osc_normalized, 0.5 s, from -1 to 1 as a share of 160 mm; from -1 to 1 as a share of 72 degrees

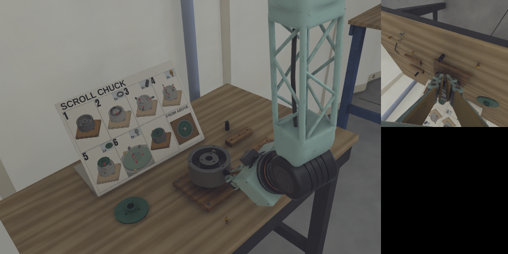R 402 -487 950, -24 -71 -66, 94 0 -34, 7. Camera 922 -4 1597, -52 -65 -56, -75 66 -8

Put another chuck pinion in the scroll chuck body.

[0.001, -0.060, 0.000, 0.000, 0.000, 0.000, 0.90]
